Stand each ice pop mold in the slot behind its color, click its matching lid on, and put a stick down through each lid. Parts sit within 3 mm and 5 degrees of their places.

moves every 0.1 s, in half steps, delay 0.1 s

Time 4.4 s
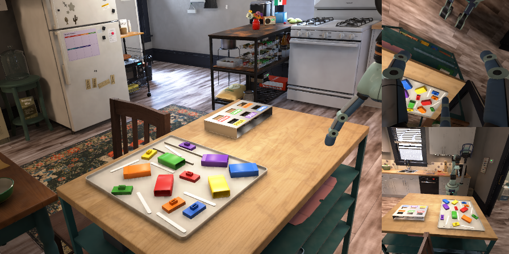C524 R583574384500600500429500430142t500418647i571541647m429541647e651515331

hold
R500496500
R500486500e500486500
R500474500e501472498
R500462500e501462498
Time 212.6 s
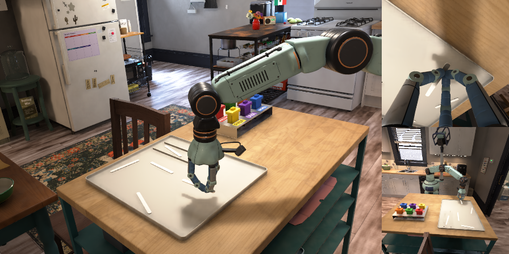C524 R504630439498600501439499421000t500490645i503505645m494505645e588545447

R516460567500526504500
R524454593498540511500
R529460605498552515500
R530462611497560521500
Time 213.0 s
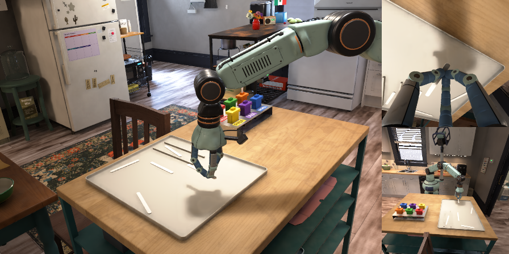C524 R506623451494600501426496432000t500490645i503505645m494505645e592533454

R529464608496562526500
R529466605494564529500
R527470597492564530500
R525472591489560531500
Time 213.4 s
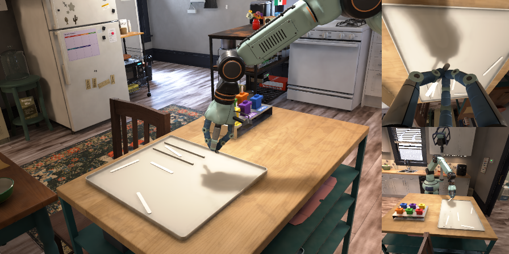C524 R512615475476597504406478473000t500490645i503505645m494505645e604514465

R523472590488560532500
R524472589487560534500
R525474584486558536500
R524474586485556538500
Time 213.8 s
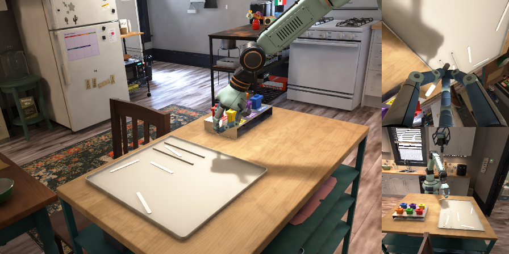C524 R517609494456589511413455519000t500490645i503505645m494505645e614504473

R522476585482554538500
R521476582481552540500
R521476579480550542500
R521476582479548543500
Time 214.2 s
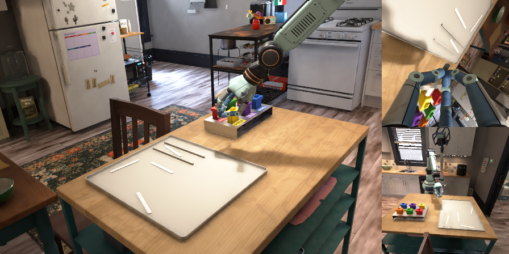C524 R521603513439576521444439557000t500490645i503505645m494505645e622499478

R523478583479544543500
R523478583478540545500
R523476583478540545500
R523476583477538547500
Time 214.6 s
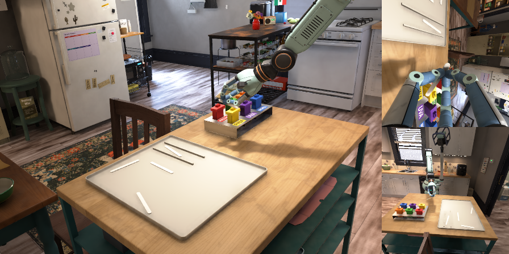C524 R526598531425558533488440579000t500490645i503505645m494505645e625498484

R523476588478536550500
R522476592479532551500
R523474595480528553500
R524476600482526554500
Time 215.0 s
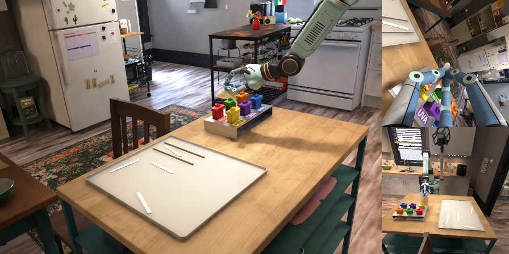C524 R530591550419536545529457586000t500490645i503505645m494505645e626501491

R526478601483522553500
R525488603487520550500
R524502598491516543500
R518522571494510529500
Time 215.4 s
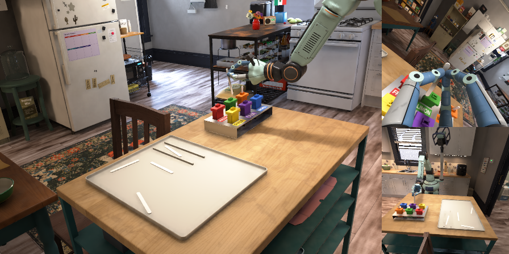C524 R536586573418510556555486582000t500490645i503505645m494505645e625510502

R512536547494506518500
R505530524497504510500
R503516511
R501506503500502500500
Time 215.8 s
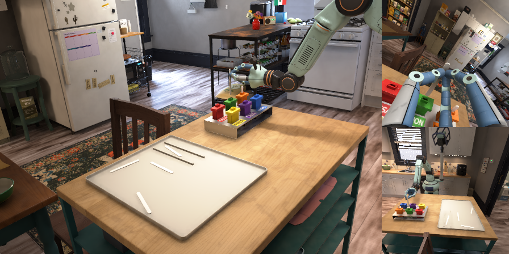C524 R539591584420500560560498580000t500490645i503505645m494505645e623520510

hold
hold
hold
hold
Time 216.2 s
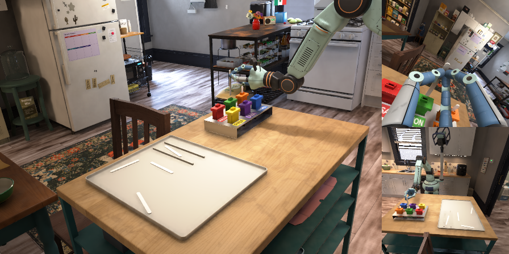C524 R539592585421500561561499579000t500490645i503505645m494505645e622521511

R500508500498500499500
R499514502497498498500
R499514502
R500512500
R500510500
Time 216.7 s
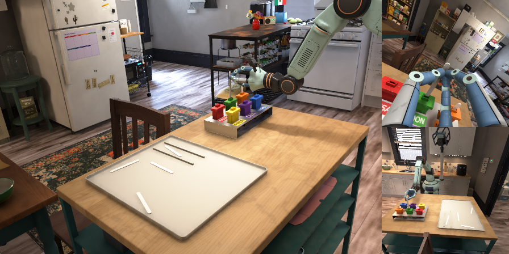C524 R539594585420502560560499580000t500490645i503505645m494505645e622522511

R500510500
R500510500
R500512500
R500510500
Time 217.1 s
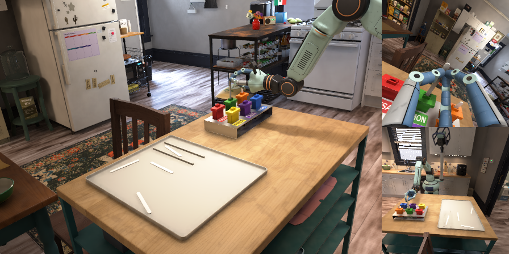C524 R539596585420502560560499580000t500490645i503505645m494505645e621523512

R500508500
R500506500
hold
hold
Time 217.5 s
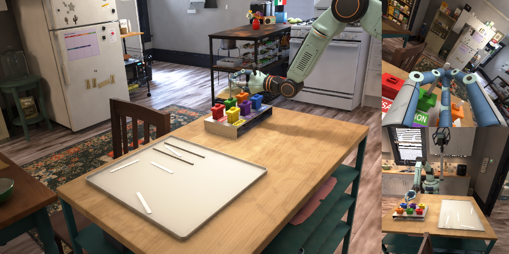C524 R539597585420502560560499580000t500490645i503505645m494505645e621524512

R500520500
R501536498
R498544499
R498540499
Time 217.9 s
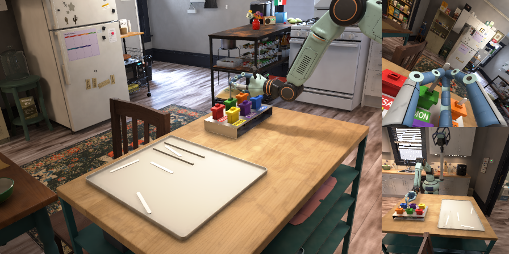C524 R539602585420501560560499580000t500490645i503505645m494505645e620527513

R500526500
R501512498i470480468m531481470
Rt500518488i478485479m522486480
Rt500501497i499496494m503497495
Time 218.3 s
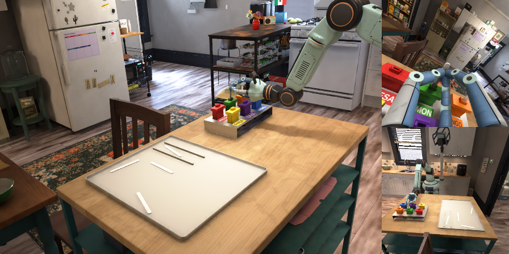C524 R539606585420501560560499580000t500490645i503505645m494505645e619531515

Rt500489501i514506501m488505501
Rt500487502i516507502m486507502
Rt500487503
Rt500494501m493504502
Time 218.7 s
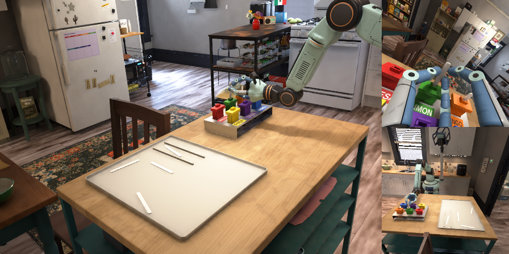C524 R539606585420502560560499580021t500480646i515509646m484509645e619531515

Rt500499500
R500494500
R507470492499502490500
R515448486495504476500
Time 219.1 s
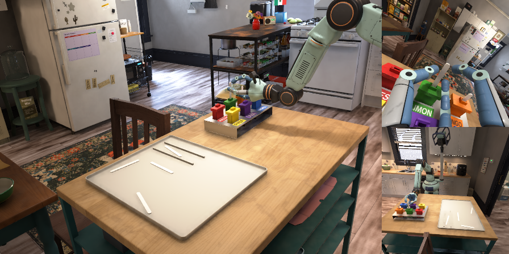C524 R539605585420503561561499580030t500476646i520511647m480511647e619530514

R513450487492504454500
R503470495488502433500
R498482499485498426500
R498484499483494430500t500505500i496498500m504498500
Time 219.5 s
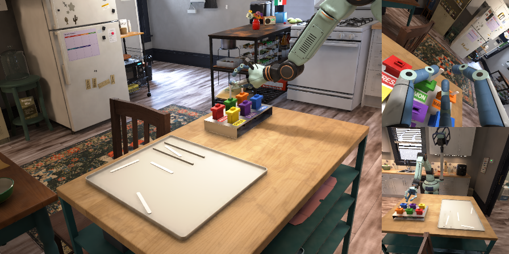C524 R541597583429535561558480579030t500477646i520511647m480511647e625512505

R497486498481490438500
R496486500480488444500t500505500i496498500m504497500
R497488501477486452500t500504499i495497498m505497498
R496492500478484462500t500511496i486492493m514492493
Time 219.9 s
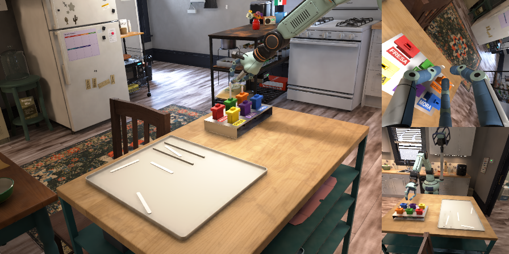C524 R540595582448570549540469586021t500482646i516509647m484509647e628507501

R496494500482484471500t500503499i495497498m505497498
R496494500487488478500t500498501i503502502m497502502
R498496499491492488500i507504504
R498498499495496492500
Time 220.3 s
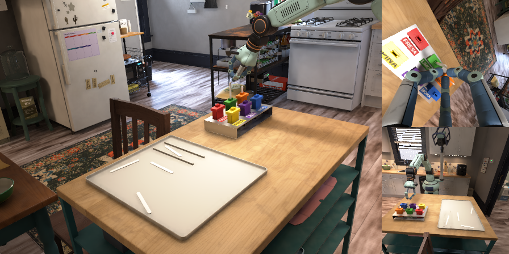C524 R540593582459584535524473593012t500485645i512507645m488507645e625511504

hold
hold
hold
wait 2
R492502505494502494500t500504500i496498500m504498500
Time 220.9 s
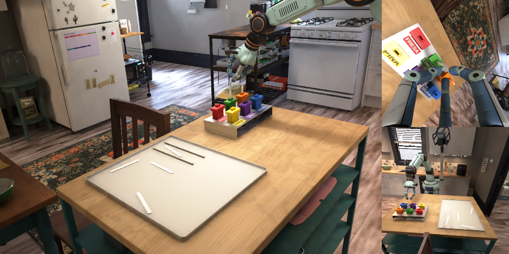C524 R540593582461586533523474594018t500483646i515508646m485509647e624513504

R487504511488504488500
R484508511488506486500t500504500i496498500m505497500
R485510510488506486500t500504500i496497500m505497500
R491514507492504490500t500504500i496497500m505497500
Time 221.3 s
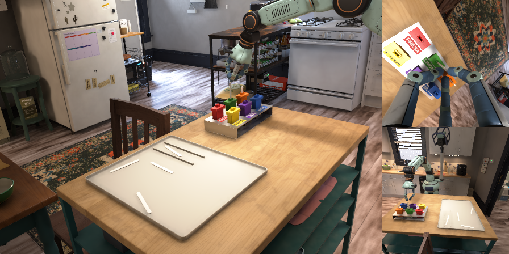C524 R537595583469591528524479595010t500487646i511507647m489507647e620520508

R496516502t500504500i496497500m505497500
R497514501t500504500i495497500m505497500
R500514500t500504501i495498500
R500514500t500505500
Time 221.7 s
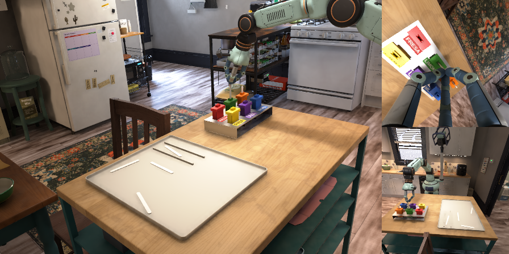C524 R536598584472593526525481595001t500491647i507504647m493504648e617527510

R500516500500502500500t500503498i494497497m506497497
R499522502i495497496m506496496
R499528502498502499500
R499532502t500505498i493497497m507495496
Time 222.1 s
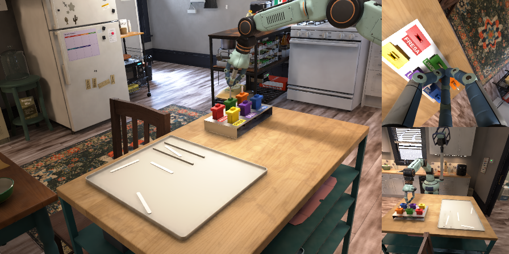C524 R536601584473593526526481595000t500492647i507503647m494504647e616528510

R499532502500502500500
R499532502
R500532500500502500500i494497497m506496497
R502528501
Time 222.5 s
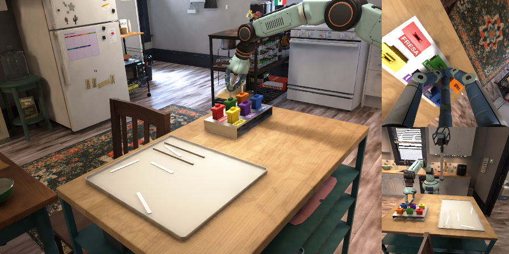C524 R536607584473593526527481594000t500492647i507503647m494504648e616530511

R500520500
R500516500
R500514500t500507496i491495495m509494494
R500508500
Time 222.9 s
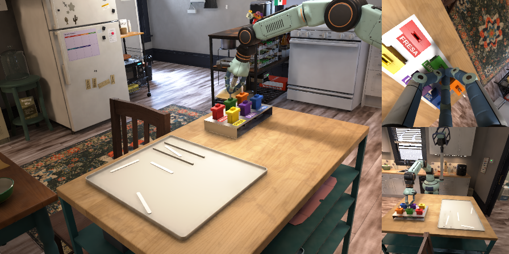C524 R536608584472592527528481594000t500492647i507503647m495504648e615531511

R500500500t500506497
R500492500503498502500t500502498i495498497m504497496
R501482498508494507500t500494500i504503499m495502499
R506478494508492510500t500489500i509506500m489506500
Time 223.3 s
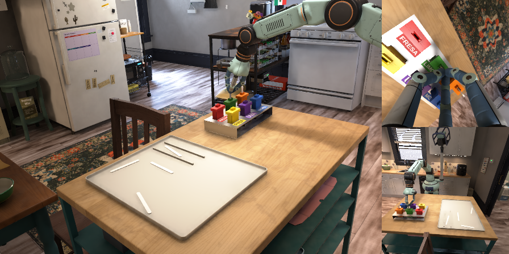C524 R536607585471592528527480594000t500492647i506503647m494504647e616529511

R512480491510494511500i510506500m490506500
R515486490508494510500
R515492490507494509500
R511496493506496506500
